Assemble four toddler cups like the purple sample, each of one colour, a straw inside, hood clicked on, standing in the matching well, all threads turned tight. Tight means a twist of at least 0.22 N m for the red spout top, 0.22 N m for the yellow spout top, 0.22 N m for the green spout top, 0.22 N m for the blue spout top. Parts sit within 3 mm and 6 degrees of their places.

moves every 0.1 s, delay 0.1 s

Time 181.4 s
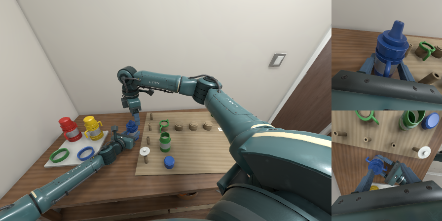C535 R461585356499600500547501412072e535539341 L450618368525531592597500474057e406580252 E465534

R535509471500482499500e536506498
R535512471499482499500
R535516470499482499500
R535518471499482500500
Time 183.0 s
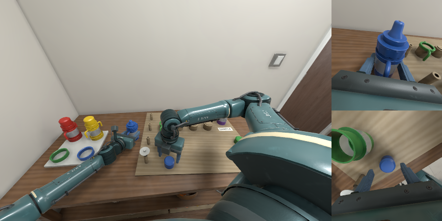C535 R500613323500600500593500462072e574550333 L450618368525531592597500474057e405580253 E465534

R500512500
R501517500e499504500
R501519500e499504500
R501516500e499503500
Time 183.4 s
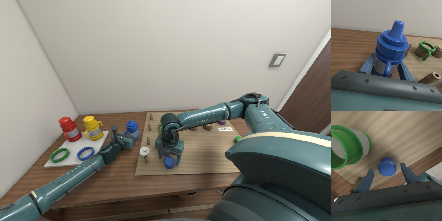C535 R501619323500600500593500462072e574551333 L450618368525531592597500474057e405580253 E465534

R500511499
R500505499
hold
R500500500
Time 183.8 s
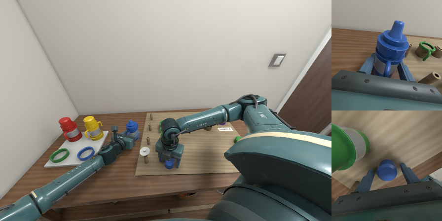C535 R501623322500600500592500462072e573553333 L450618368525531592597500474057e405580253 E465534

hold
R500500500501500500472
hold
hold
hold
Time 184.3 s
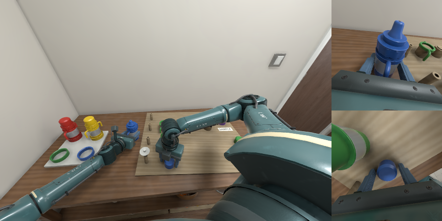C535 R501623323500600500592500462058e573553333 L450618368525531592597500474057e405580253 E465534

hold
R500500500
R500498500500500500494
R500491500
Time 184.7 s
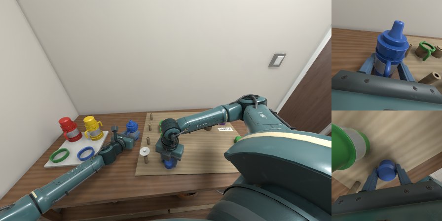C535 R501623322500600500592500462048e573553333 L450618368525531592597500474057e405580253 E465534

R499480501
R496465503
R493454505
R488451510499500500500
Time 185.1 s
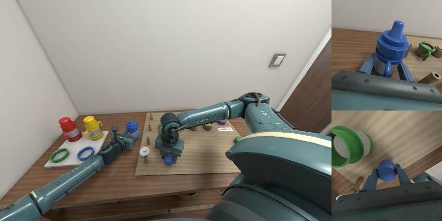C535 R500614323500600501592500462047e573550334 L450618368525531592597500474057e405580253 E465534

R482453515
R476459520
R470464524e471484511 Le500501500
R466472528
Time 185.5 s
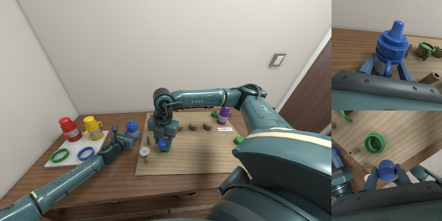C535 R493594329500600500592500462047e567544337 L450618368525531592597500474057e405580253 E465534

R463479531
R461486532
R460490533501499501500
R460494534
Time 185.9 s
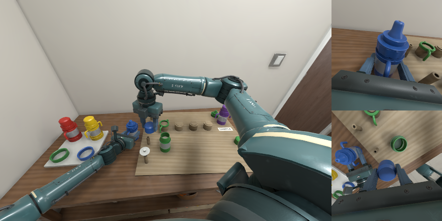C535 R477584343500600499592499462047e551539341 L450618368525531592597500474057e405580252 E465534

R460498534
R460504534
R461509533
R468520528
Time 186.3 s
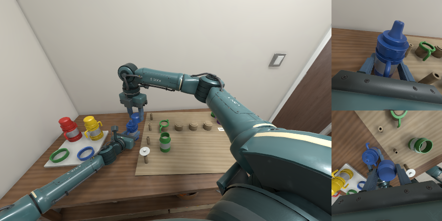C535 R459582357500600499593500463047e532538341 L450618368525531592597500474057e405580252 E465534

R477529521
R488528512
R497520504
R501511500
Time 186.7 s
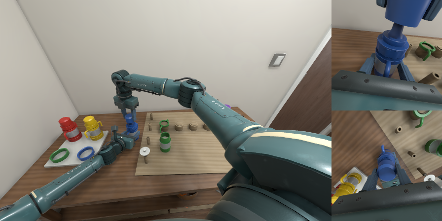C535 R449592366500600500593500463047e518541338 L450618368525531592597500474057e405580252 E465534

hold
R500501500
hold
hold
R500502500
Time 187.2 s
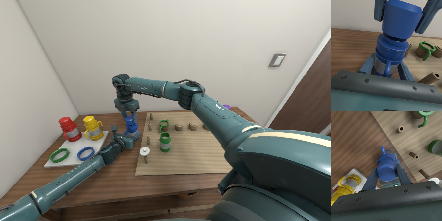C535 R449595366499600500593501463048e519543339 L450618368525531592597500474057e405580252 E465534

R500503500
R500504500
R500504500
R500505500
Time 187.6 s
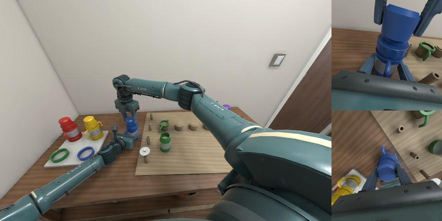C535 R449596366499600500593501463049e519543339 L450618368525531592597500474057e405580252 E465534

R500505500
R500504500
R500504500
hold
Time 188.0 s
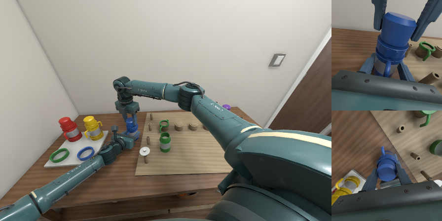C535 R449598366499600500593501463049e519544339 L450618368525531592597500474057e405580252 E465534

hold
R500501500500500500490
R500502500
R500503500
R500505500
R500507500
R501509500
R501512500
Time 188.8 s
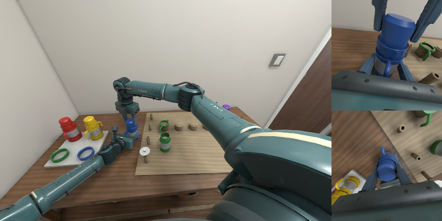C535 R448598366499600501593501463048e519544339 L450618368525531592597499474057e405580253 E465534

R501513501
R501516501
R501517500
R500515500
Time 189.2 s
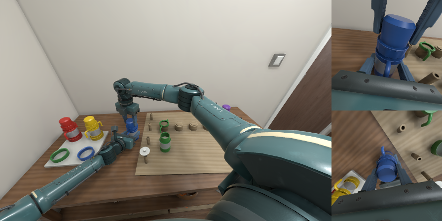C535 R449600367500600500593500463049e518545339 L450618368525531592597500474057e405580253 E465534

R500516500
R500517500
R501520500
R500501501500500500500 L500501501500500500500
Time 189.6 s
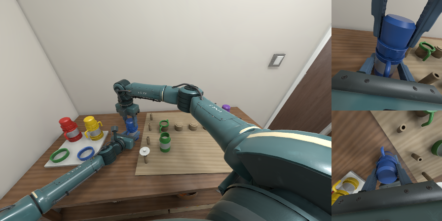C535 R448601367500600500593500463049e518546339 L450618368525530592597499474057e405580253 E465534

hold
hold
hold
hold
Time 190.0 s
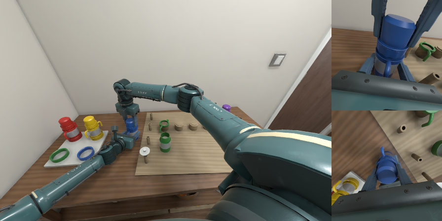C535 R449601366500600500593500463049e518545338 L450618368525530592597499474057e406580252 E465534

hold
R501501499500500501523
R501500499
hold
R500498501
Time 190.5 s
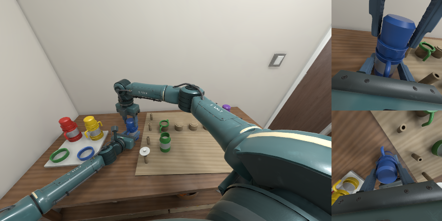C535 R449601366499600500593501463060e519546339 L450618368525530592597500474057e406580252 E465534

R500491501 L499501500
R502481499
R509468495
R519461492
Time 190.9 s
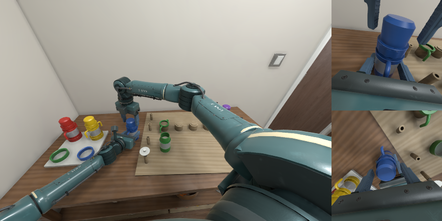C535 R449597366499600500593501463072e519544339 L450618368525530592597499474057e406580252 E465534

R533473486
R544490481 L499500500
R549501479 L497493499
R550506478 L492484495
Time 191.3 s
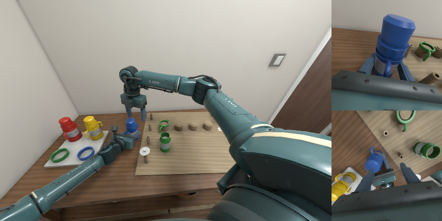C535 R462586360499600501593501463072e535539342 L450618368525530592597499474057e405580252 E465534

R549509478 L479478487
R549511478 L465478478
R545515479 L456482474
R538519482 L455486473500501500500
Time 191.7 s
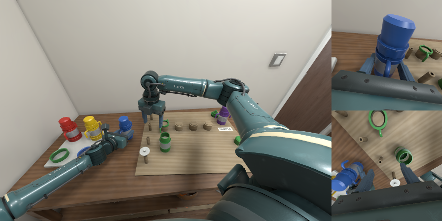C535 R484589351499600501593501463072e558542339 L441610362524531592597499475057e395573247 E465534

R526519489 L454489472
R512515495 L454491472
R504509498 L453493472501501500500
L454494472
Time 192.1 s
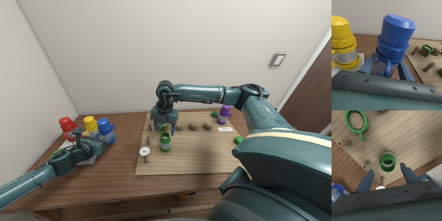C535 R495596345499600501593501463072e570544336 L421605350525531592597499474057e381566233 E465534

L456496474
L461500477
L472505484
L485508491
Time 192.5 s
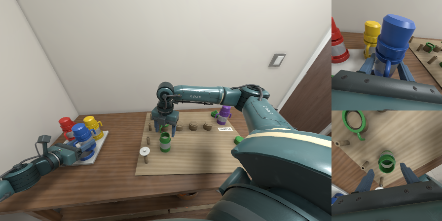C535 R496597345499600500593501463072e570545335 L402604339526530592596500473057e374563219 E465534

R500500500499500500500 L494505496500500501500
hold
R500500500
hold
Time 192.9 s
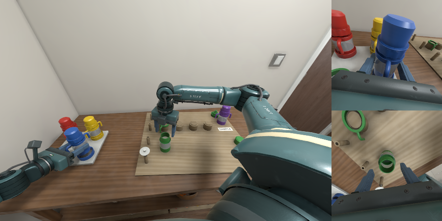C535 R496597345499600499593500463072e570545335 L398606336526531592596500473057e374564216 E465534

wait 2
R500501500500500500492 L501501501
R500502500 L501502501
R500504500 L501504501
R500505500 L501505500
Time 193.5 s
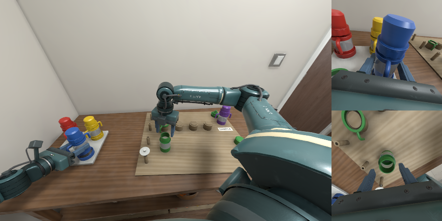C535 R496597345499600499593500463064e570545335 L398606337526531592596500473057e374564216 E465534

R500505500 L501505500
R500505500 L500505500
R500506500 L499504500
R500506500 L499503500
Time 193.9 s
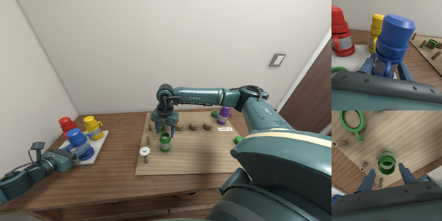C535 R496599345499600499593500463064e570546335 L399609337526531592596500473057e375566217 E465534

R500506500 L500503500
R500506500 L501503500
R500505500 L500503500
R500505500 L500505500
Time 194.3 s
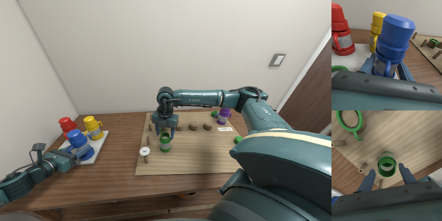C535 R496602345499600499593500463064e570547335 L398610337526530592596500473057e375567217 E465534

R500505500 L500506500
R500506500 L500507501
R500505500 L500504500
R501505500 L500504500
